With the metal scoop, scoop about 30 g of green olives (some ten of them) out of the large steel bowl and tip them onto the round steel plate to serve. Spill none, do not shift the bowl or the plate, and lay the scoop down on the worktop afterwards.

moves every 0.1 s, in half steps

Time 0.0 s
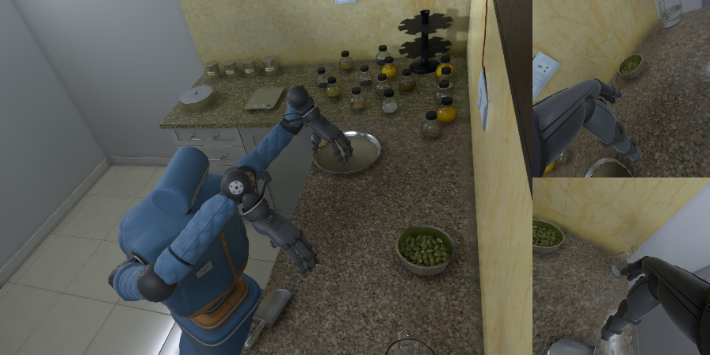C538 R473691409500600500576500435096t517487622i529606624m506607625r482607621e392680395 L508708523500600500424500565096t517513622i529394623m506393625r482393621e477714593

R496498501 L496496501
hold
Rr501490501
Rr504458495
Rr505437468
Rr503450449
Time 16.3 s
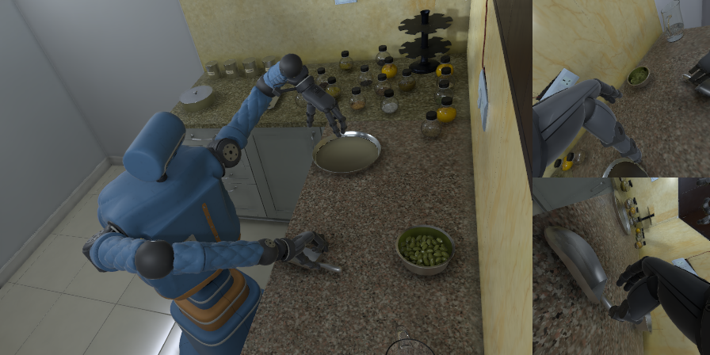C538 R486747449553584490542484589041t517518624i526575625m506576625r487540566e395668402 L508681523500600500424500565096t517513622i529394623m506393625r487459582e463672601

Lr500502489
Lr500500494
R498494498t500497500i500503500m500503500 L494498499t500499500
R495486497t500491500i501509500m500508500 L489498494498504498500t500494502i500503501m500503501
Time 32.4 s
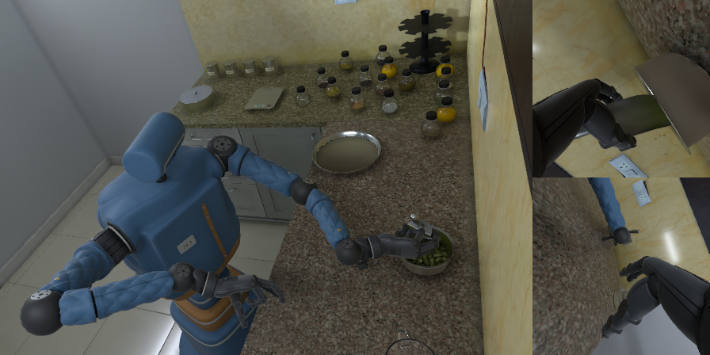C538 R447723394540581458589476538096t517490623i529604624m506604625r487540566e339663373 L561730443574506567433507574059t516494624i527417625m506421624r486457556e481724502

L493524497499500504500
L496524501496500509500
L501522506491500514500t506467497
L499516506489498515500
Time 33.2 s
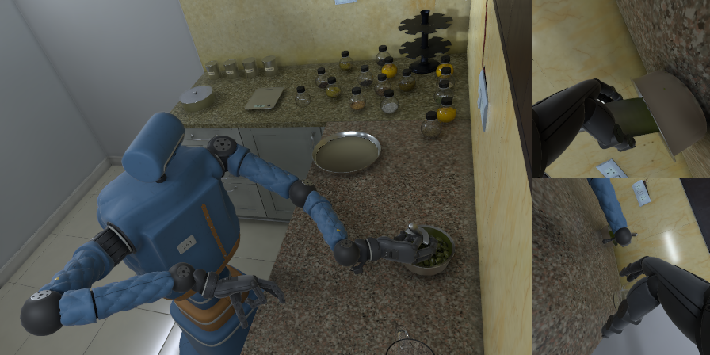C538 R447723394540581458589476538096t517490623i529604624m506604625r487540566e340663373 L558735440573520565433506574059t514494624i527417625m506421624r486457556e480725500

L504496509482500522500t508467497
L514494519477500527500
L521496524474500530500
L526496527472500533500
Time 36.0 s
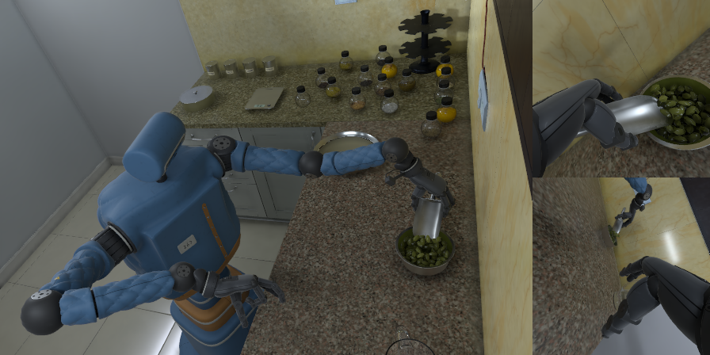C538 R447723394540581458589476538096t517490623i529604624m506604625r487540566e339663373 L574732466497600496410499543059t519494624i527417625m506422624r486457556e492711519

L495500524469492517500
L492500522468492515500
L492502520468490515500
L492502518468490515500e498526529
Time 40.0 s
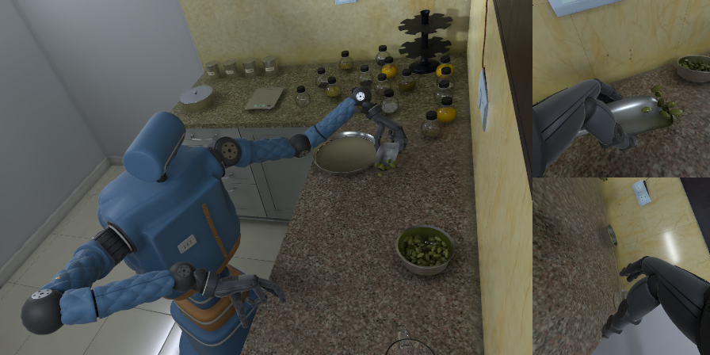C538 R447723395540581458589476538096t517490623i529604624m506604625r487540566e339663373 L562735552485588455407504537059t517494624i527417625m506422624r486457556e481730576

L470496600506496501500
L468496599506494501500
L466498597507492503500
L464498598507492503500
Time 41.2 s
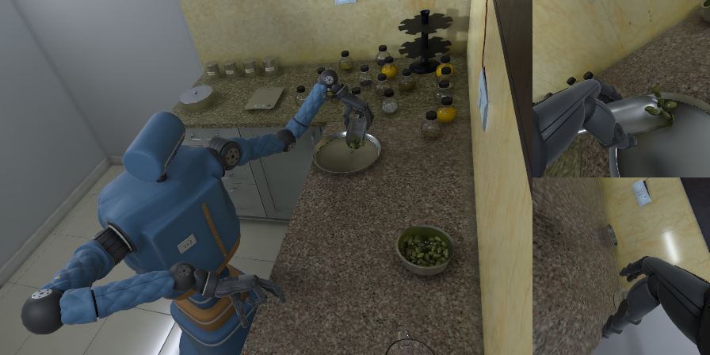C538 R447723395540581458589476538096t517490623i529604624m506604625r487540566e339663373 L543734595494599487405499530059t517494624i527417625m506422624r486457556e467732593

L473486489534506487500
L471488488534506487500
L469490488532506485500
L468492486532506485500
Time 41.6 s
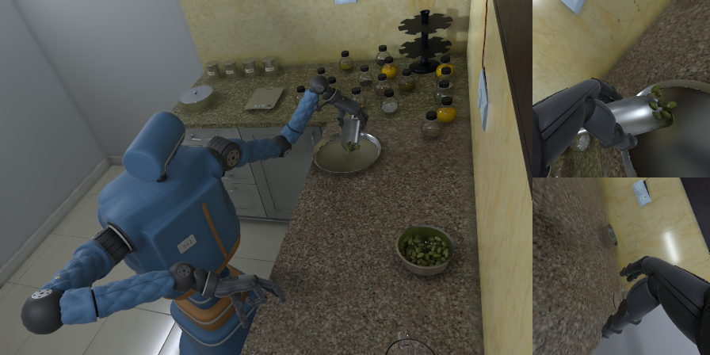C538 R447723395540581458589476538096t517490623i529604624m506604625r487540566e340663373 L537732594507599515406501534059t517494624i527417625m506422624r486457556e461739593

L468494484532506485500
L470498484532504485500
L472500482532504485500
L477502478534504485500
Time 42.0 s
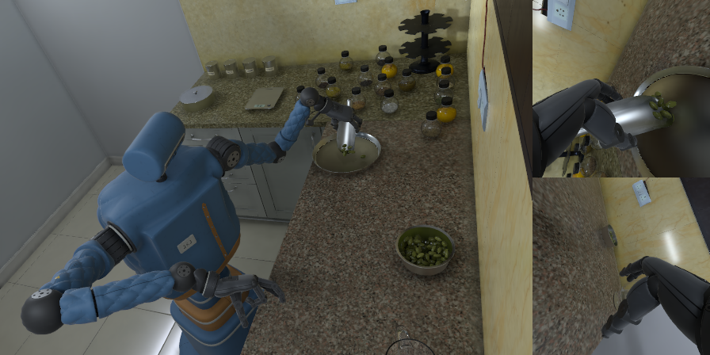C538 R447723395540581458589476538096t517490623i529604624m506604625r487540566e340663373 L531732591519590539408503538059t517494624i527417625m506422624r486457556e454745594

L480504476534502485500
L482508475532500485500
L484510475531500483500
L484510475531500483500
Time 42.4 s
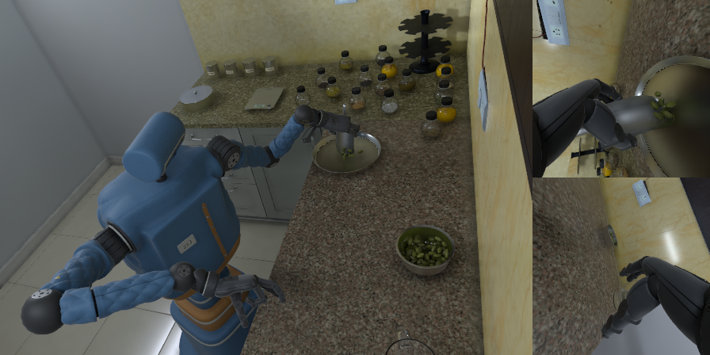C538 R447723395540581458589476538096t517490623i529604624m506604625r487540566e340663373 L529734586530575560408505539059t517494624i527417625m506422624r486457556e446750594

L485510477528500486500
L488506484520500490500t502467497i499520497
L492504491513500493500
L495500497
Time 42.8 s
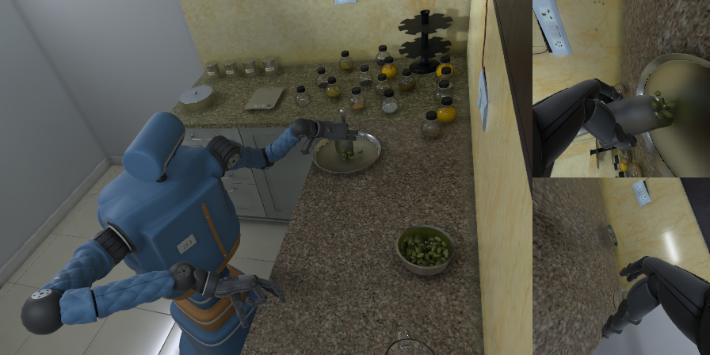C538 R447723395540581458589476538096t517490623i529604624m506604625r487540566e340663373 L527735583535563569409506540059t517494624i527417625m506422624r486457556e441752595

L498498498
hold
hold
hold
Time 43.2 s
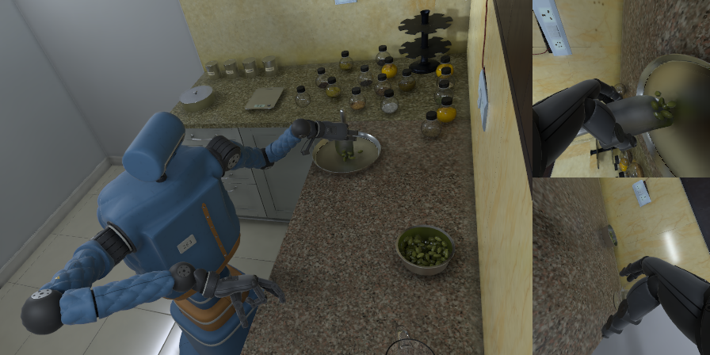C538 R447723395540581458589476538096t517490623i529604624m506604625r487540566e340663373 L527735583535564569409506540059t517494624i527417625m506422624r486457556e441752595

hold
hold
hold
hold
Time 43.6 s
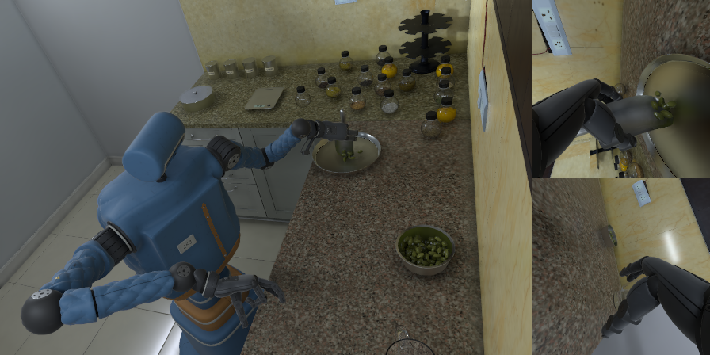C538 R447723395540581458589476538096t517490623i529604624m506604625r487540566e340663373 L527735583535564569409506540059t517494624i527417625m506422624r486457556e441752595

hold
hold
hold
hold
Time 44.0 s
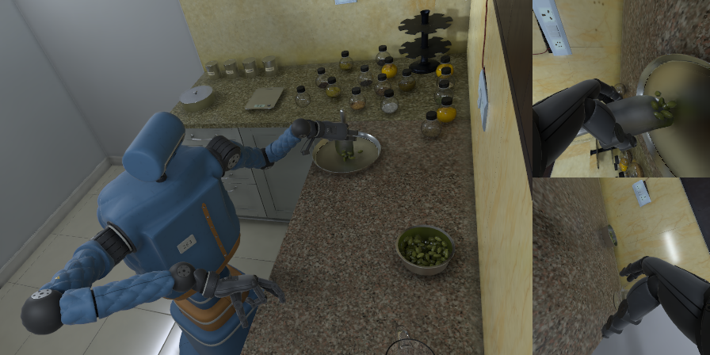C538 R447723395540581458589476538096t517490623i529604624m506604625r487540566e340663373 L527735583535564569409506540059t517494624i527417625m506422624r486457556e441752595

hold
hold
hold
hold
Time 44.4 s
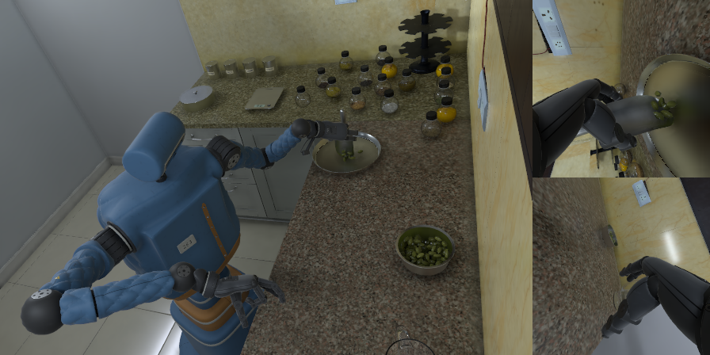C538 R447723395540581458589476538096t517490623i529604624m506604625r487540566e340663373 L527735583535564569409506540059t517494624i527417625m506422624r486457556e441752595

hold
hold
hold
hold
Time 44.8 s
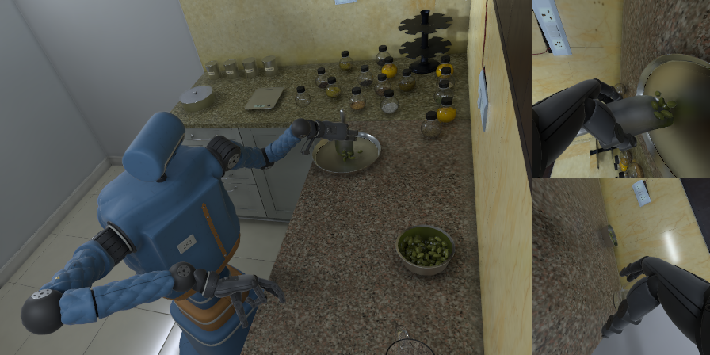C538 R447723395540581458589476538096t517490623i529604624m506604625r487540566e340663373 L527735583535564569409506540059t517494624i527417625m506422624r486457556e441752595

hold
hold
hold
hold
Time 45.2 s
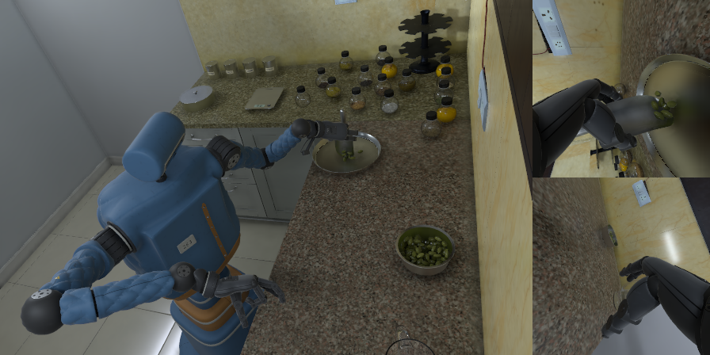C538 R447723395540581458589476538096t517490623i529604624m506604625r487540566e340663373 L527735583535564569409506540059t517494624i527417625m506422624r486457556e441752595

hold
hold
hold
hold
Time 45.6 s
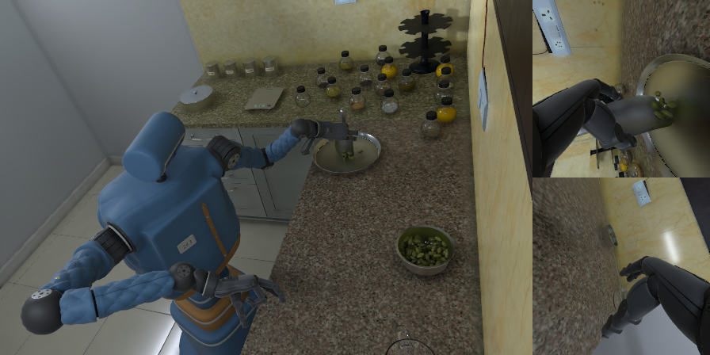C538 R447723395540581458589476538096t517490623i529604624m506604625r487540566e340663373 L527735583535564569409506540059t517494624i527417625m506422624r486457556e441752595

hold
hold
hold
hold
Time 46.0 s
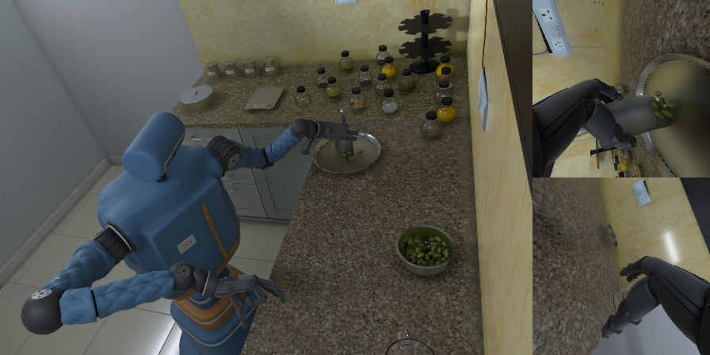C538 R447723395540581458589476538096t517490623i529604624m506604625r487540566e340663373 L527735583535564569409506540059t517494624i527417625m506422624r486457556e441752595

hold
hold
hold
hold
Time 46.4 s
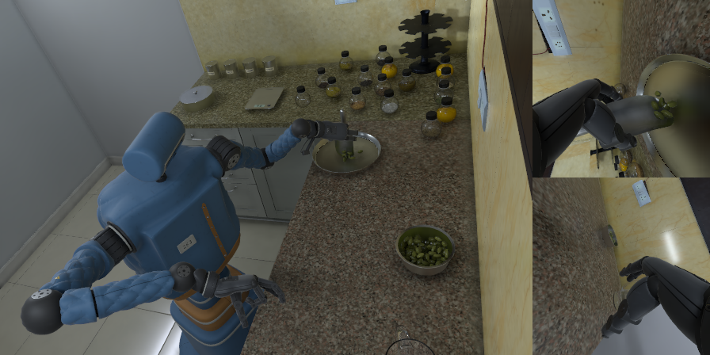C538 R447723395540581458589476538096t517490623i529604624m506604625r487540566e340663373 L527735583535564569409506540059t517494624i527417625m506422624r486457556e441752595

hold
hold
hold
hold
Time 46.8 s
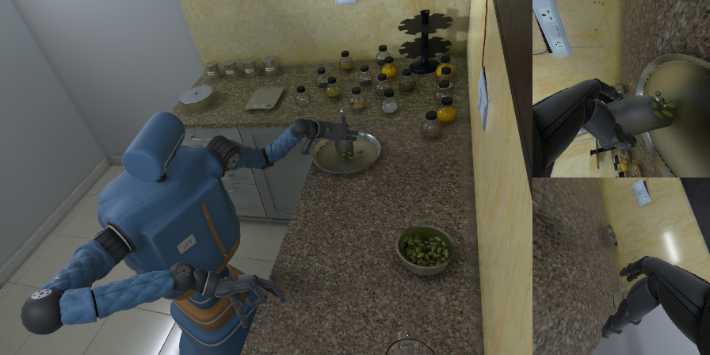C538 R447723395540581458589476538096t517490623i529604624m506604625r487540566e340663373 L527735583535564569409506540059t517494624i527417625m506422624r486457556e441752595

hold
hold
hold
hold
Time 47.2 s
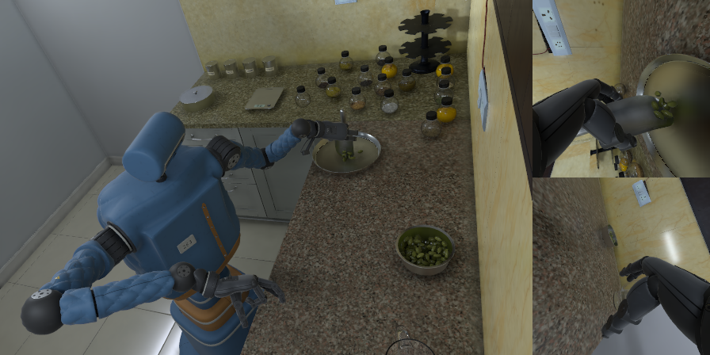C538 R447723395540581458589476538096t517490623i529604624m506604625r487540566e340663373 L527735583535564569409506540059t517494624i527417625m506422624r486457556e441752595

hold
hold
hold
hold
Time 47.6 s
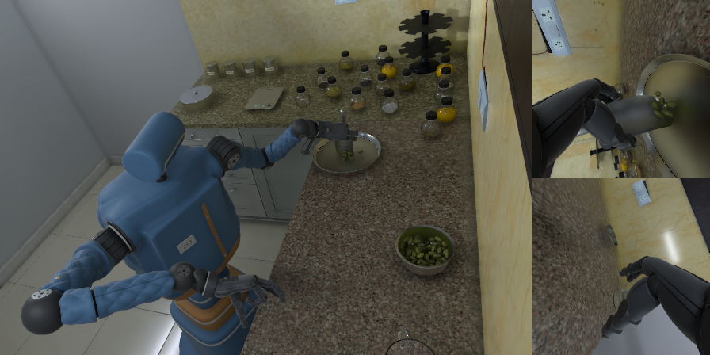C538 R447723395540581458589476538096t517490623i529604624m506604625r487540566e340663373 L527735583535564569409506540059t517494624i527417625m506422624r486457556e441752595

hold
hold
hold
hold
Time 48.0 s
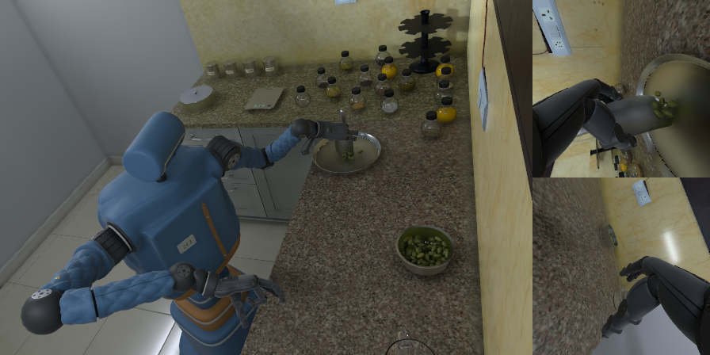C538 R447723395540581458589476538096t517490623i529604624m506604625r487540566e340663373 L527735583535564569409506540059t517494624i527417625m506422624r486457556e441752595

hold
hold
hold
hold
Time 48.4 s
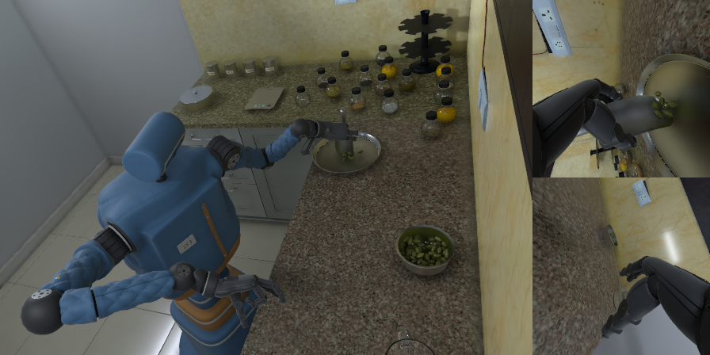C538 R447723395540581458589476538096t517490623i529604624m506604625r487540566e340663373 L527735583535564569409506540059t517494624i527417625m506422624r486457556e441752595

hold
hold
hold
hold
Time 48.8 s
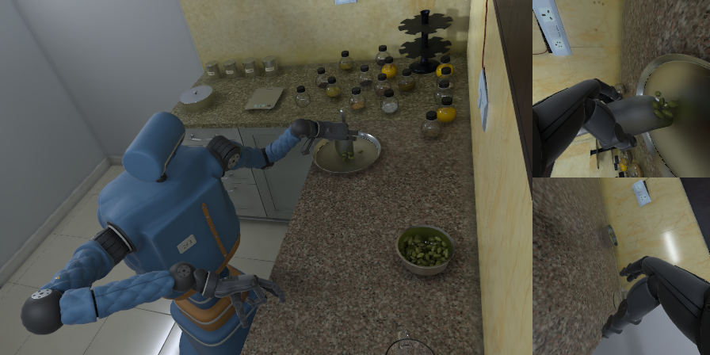C538 R447723395540581458589476538096t517490623i529604624m506604625r487540566e340663373 L527735583535564569409506540059t517494624i527417625m506422624r486457556e441752595

hold
hold
hold
hold
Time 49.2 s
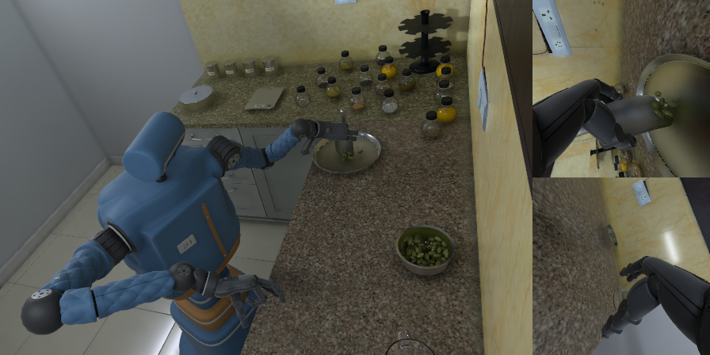C538 R447723395540581458589476538096t517490623i529604624m506604625r487540566e340663373 L527735583535564569409506540059t517494624i527417625m506422624r486457556e441752595

hold
hold
hold
hold
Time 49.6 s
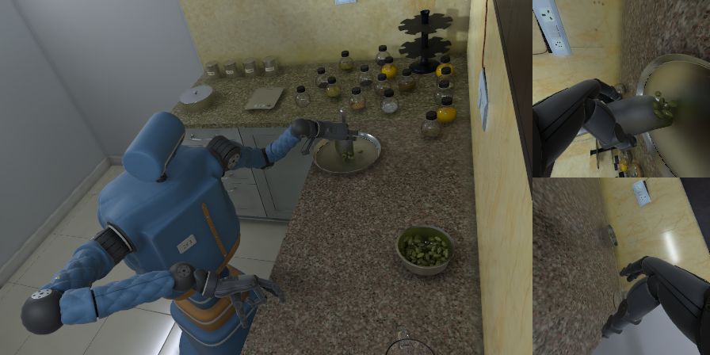C538 R447723395540581458589476538096t517490623i529604624m506604625r487540566e340663373 L527735583535564569409506540059t517494624i527417625m506422624r486457556e441752595

hold
hold
hold
hold
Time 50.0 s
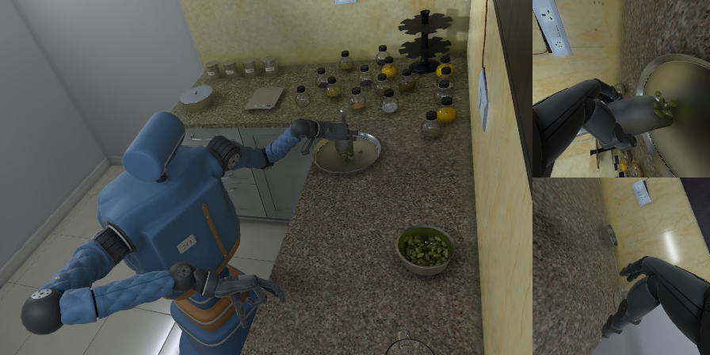C538 R447723395540581458589476538096t517490623i529604624m506604625r487540566e340663373 L527735583535564569409506540059t517494624i527417625m506422624r486457556e441752595

hold
hold
hold
hold
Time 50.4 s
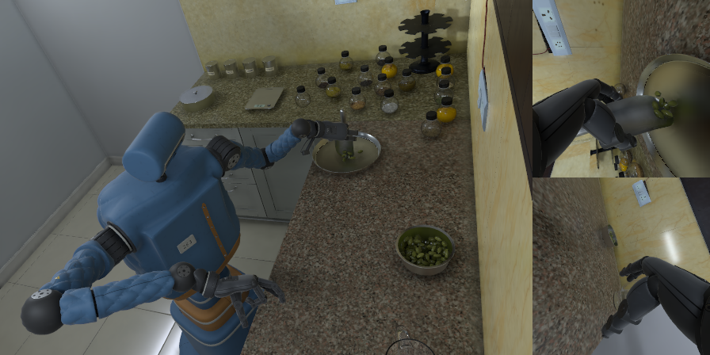C538 R447723395540581458589476538096t517490623i529604624m506604625r487540566e340663373 L527735583535564569409506540059t517494624i527417625m506422624r486457556e441752595

hold
hold
hold
hold
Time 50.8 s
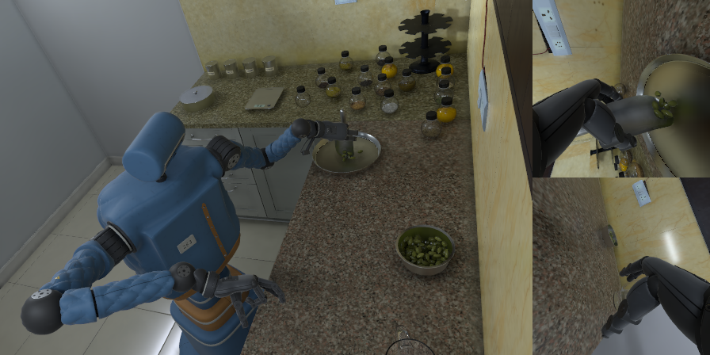C538 R447723395540581458589476538096t517490623i529604624m506604625r487540566e340663373 L527735583535564569409506540059t517494624i527417625m506422624r486457556e441752595

hold
hold
hold
L496498499502500500500
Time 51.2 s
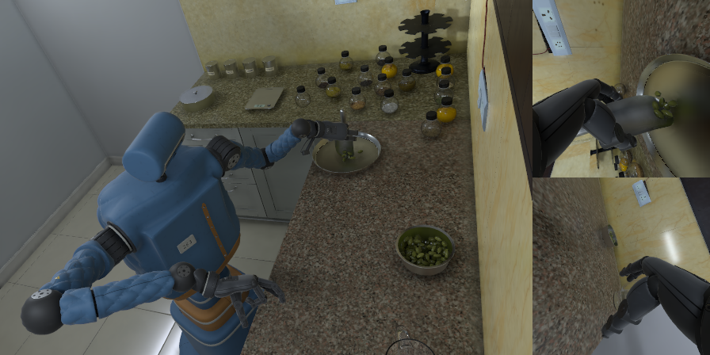C538 R447723395540581458589476538096t517490623i529604624m506604625r487540566e340663373 L527735583535564569409506540059t517494624i527417625m506422624r486457556e441752595

L495502497505500497500
L494504493513500493500
L493506487519500492500
L493506487524500489500
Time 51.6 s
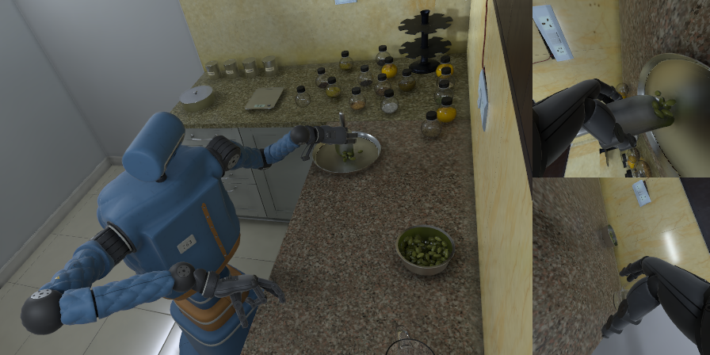C538 R447723394540581458589476538096t517490623i529604624m506604625r487540566e340663373 L527736581538554575409507541059t516494624i527417625m506422624r486457556e439752596

L492506491526500486500
L493504495526500486500
L495506497524500489500
L498506500522500489500
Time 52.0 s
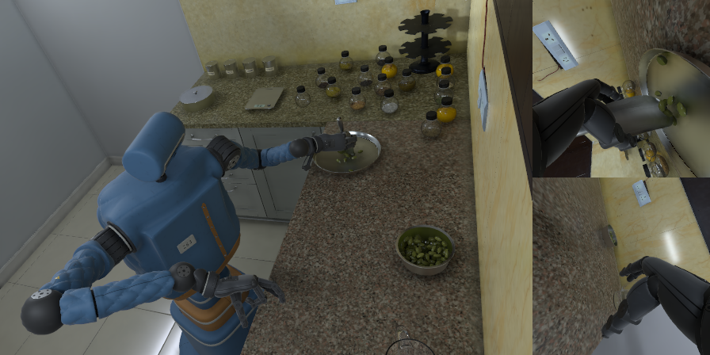C538 R447723395540581458589476538096t517490623i529604624m506604625r487540566e340663373 L526737580542535584410507542059t516494624i527417625m506422624r486457556e434753597

L502500508515500493500
L505498515
L508498519502500500500
L506500519502500500500
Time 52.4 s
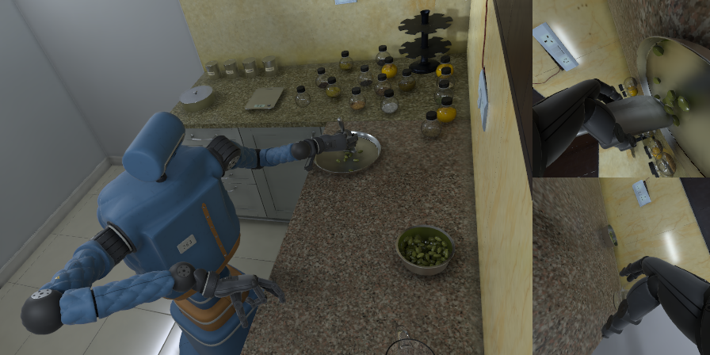C538 R447723395540581458589476538096t517490623i529604624m506604625r487540566e340663373 L528737583542529586410507542059t516494624i527417625m506422624r486457556e432752598

L506500519502500498500
L506500517502500498500
L505500515502500500500
L503498512
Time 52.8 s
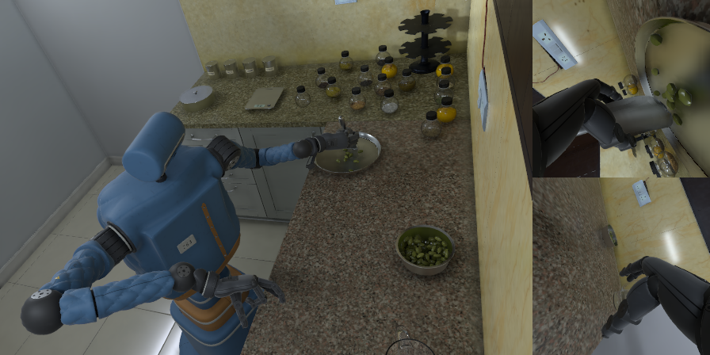C538 R447723394540581458589476538096t517490623i529604624m506604625r487540566e340663373 L529738587543528586410507542059t516494624i527417625m506422624r486457556e430752599

L499498506
hold
hold
hold
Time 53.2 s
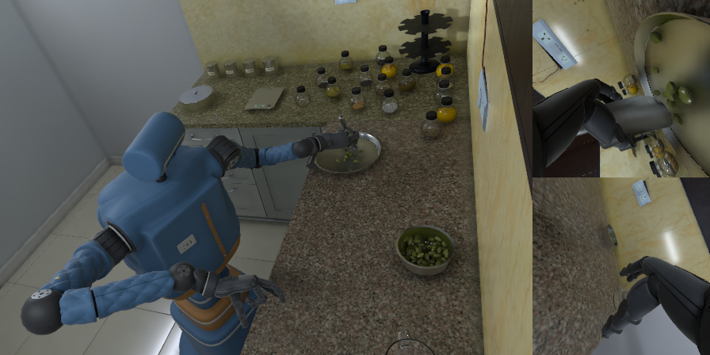C538 R447723394540581458589476538096t517490623i529604624m506604625r487540566e340663373 L529738587543528586410507543059t516494624i527417625m506422624r486457556e430752599

hold
L495492495505500497500
L492486490511500494500
L488480482516500490500
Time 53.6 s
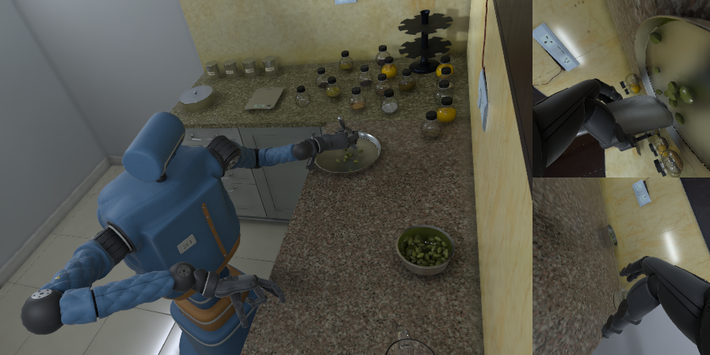C538 R447723395540581458589476538096t517490623i529604624m506604625r487540566e340663373 L529736586544522587410508543059t516494624i527417625m506422624r486457556e430752599

L487474476522500489500
L484474475526500486500
L485474477526500486500
L488478480520500490500
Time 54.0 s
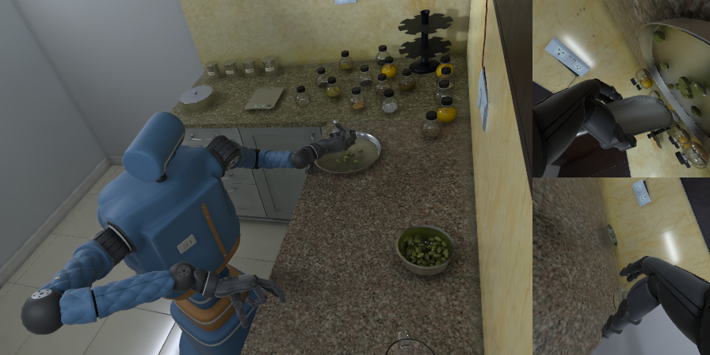C538 R447723395540581458589476538096t517490623i529604624m506604625r487540566e340663373 L526730580545501589411508544059t516494624i527417625m506422624r486457556e430752599

L491484486515500493500
L494490493509500496500
hold
Lt504467497i499520497
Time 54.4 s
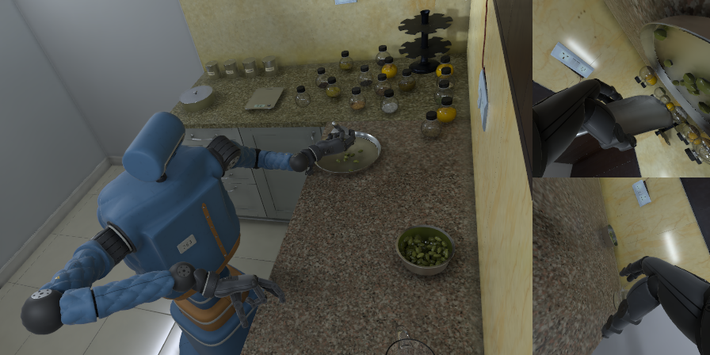C538 R447723395540581458589476538096t517490623i529604624m506604625r487540566e340663373 L525729579545495589411508545059t516494624i527417625m506422624r486457556e430752599

hold
hold
hold
L496492499496500501500
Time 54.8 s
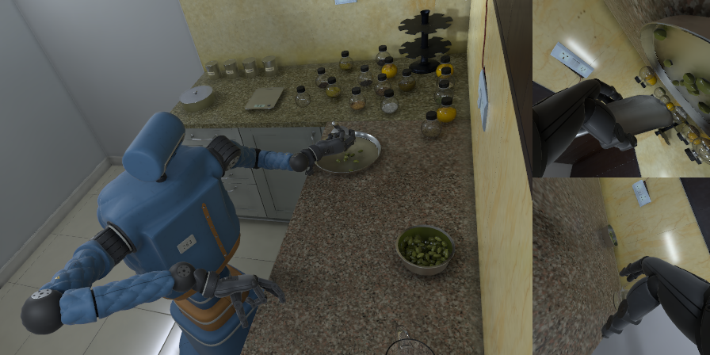C538 R447723395540581458589476538096t517490623i529604624m506604625r487540566e340663373 L525729579545496589411508545059t517494624i527417625m506422624r486457556e430752599

L495486495491500504500
L494478491481500508500
L496472489474500512500e543498489
L510470488470504511500e550494487
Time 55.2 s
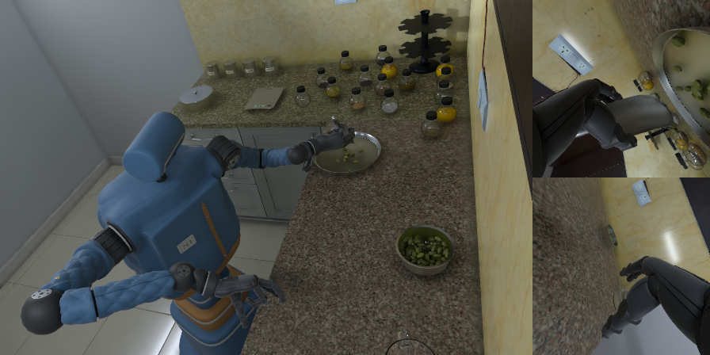C538 R447723394540581458589476538096t517490623i529604624m506604625r487540566e340663373 L525725577545513588411509544059t517494624i527417625m506422624r486457556e435752597

L530472487467508507500
L558476492467512499500
L577482496470516492500
L581488497469516490500
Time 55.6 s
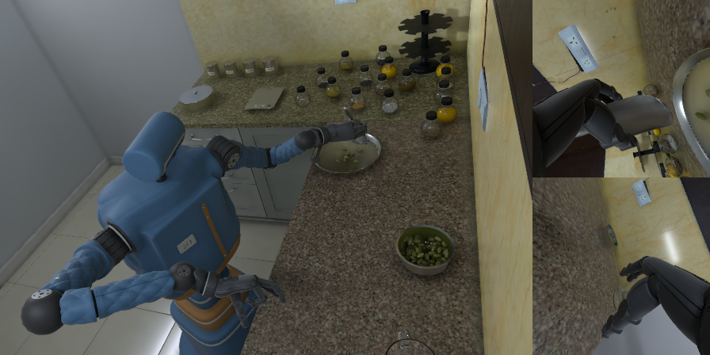C538 R447723394540581458589476538096t517490623i529604624m506604625r487540566e340663373 L537722575552531580414519548059t517494624i527417625m506422624r486457556e445751593

L577490498469516490500
L571490497470518492500
L565494498469518496500
L559498500467516501500
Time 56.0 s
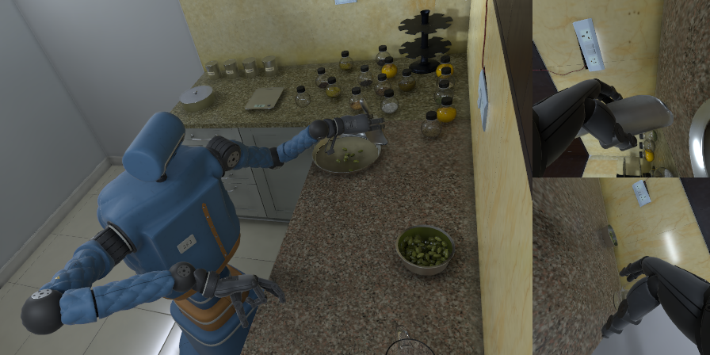C538 R447723395540581458589476538096t517490623i529604624m506604625r487540566e340663373 L554722574562545564422534552059t517494624i527417625m506422624r486457556e452750590

L553500501467516501500
L547504502468514503500
L542506503469514507500t502467496i499520497
L536506505469514509500
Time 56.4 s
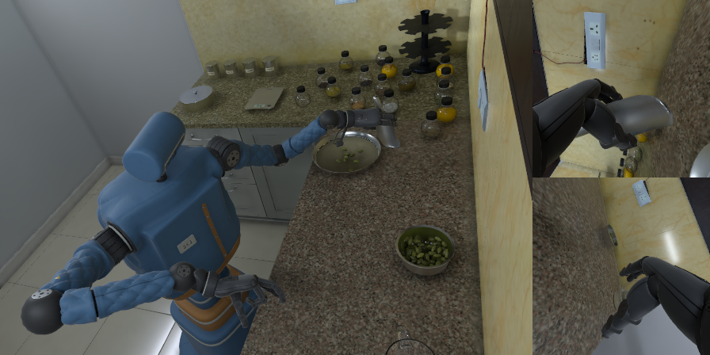C538 R447723395540581458589476538096t517490623i529604624m506604625r487540566e340663373 L566724573566563541426545550058t517494624i527417625m506422624r486457556e457747590

L529508504469514509500
L523510503470514511500
L517512504470512513500
L513512505470512515500
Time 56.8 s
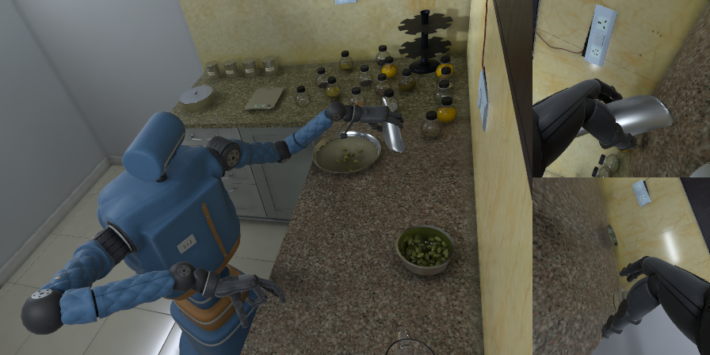C538 R447723395540581458589476538096t517490623i529604624m506604625r487540566e340663373 L572728573562576518426549546058t517494624i527417625m506422624r486457556e460743590

L511514504471512516500
L507516503471510518500
L504516501471510518500
L500516498474510520500
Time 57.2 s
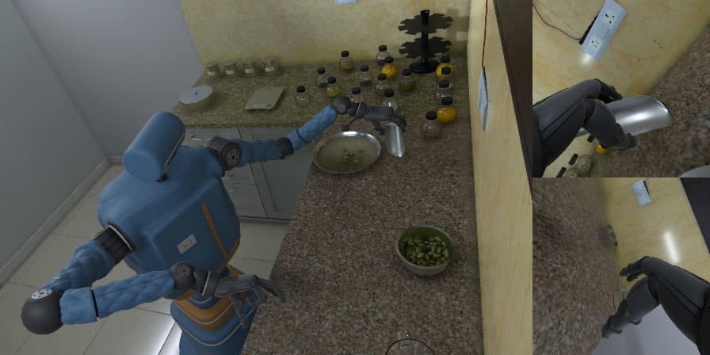C538 R447723395540581458589476538096t517490623i529604624m506604625r487540566e340663373 L573733573551586496423548542058t517494624i527417625m506422624r486457556e464740590

L497518497474508522500
L496518493474506522500
L496518491474506524500
L495514487476506523500
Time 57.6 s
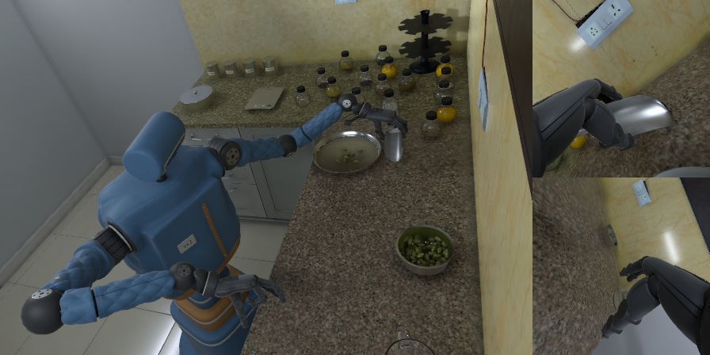C538 R447723395540581458589476538096t517490623i529604624m506604625r487540566e339663373 L573737571537590478418543537058t517494624i527417625m506422624r486457556e467736589

L494514483477504525500
L493516477477502527500
L496514470479502527500
L498512462482502528500
